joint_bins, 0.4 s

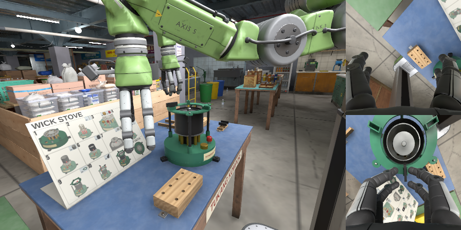R joints -33 29 46 34 117 150 5, 532 95 1078, -5 -6 -100, -83 56 1, 20, tips 19 -18 147, 18 18 146, -18 17 147, -18 -18 146. L joints 42 -20 86 46 120 148 -150, 385 472 1057, 0 -1 -100, 68 -74 0, 126, tips 18 83 141, 18 -82 142, -18 -82 142, -18 83 142. Torso joints 831. Base. Camera 142 726 1186, 51 -82 -28, -85 -52 -4

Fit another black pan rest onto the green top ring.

159 54 186 154 109 151 119 41 128 128 128 128 128 128 128 128 128 128 128 128 128 129 127 127 128 128 128 255 128 128 128 128 128 128 128 128 128 128 128 128 128 128 128 128
